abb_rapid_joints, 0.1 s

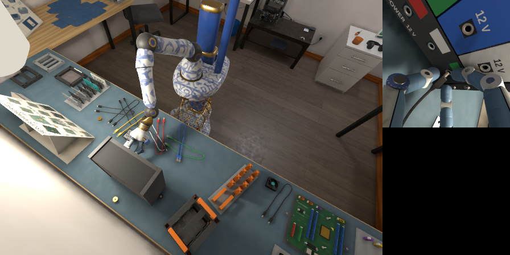R joints 30 57 38 103 25 -37 12, 734 -28 69, 85 -7 -53, 19 -89 42, 22, tips 0 -20 147, 15 8 145, -17 10 146. Torso joints 516. Base. Camera 946 373 953, -49 -18 -85, -44 90 7
MoveAbsJ [29.8,56.5,38.0,103.1,24.9,-36.9,12.5], vmax, fine, tool0;
g_MoveTo 21.8;
Set_thumb [0.0,-19.7,146.8];
Set_index [15.1,8.5,145.4];
Set_middle [-16.9,9.9,146.3];
Set_torso [515.9];
Set_base [0.0,0.0,0.0];

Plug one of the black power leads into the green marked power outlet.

MoveAbsJ [30.2,56.2,38.2,104.2,24.5,-37.6,12.9], vmax, fine, tool0;
g_MoveTo 30.5;
Set_thumb [0.0,-22.5,146.8];
Set_index [22.4,13.1,147.5];
Set_middle [-18.7,10.7,147.2];
Set_base [0.0,0.1,0.0];
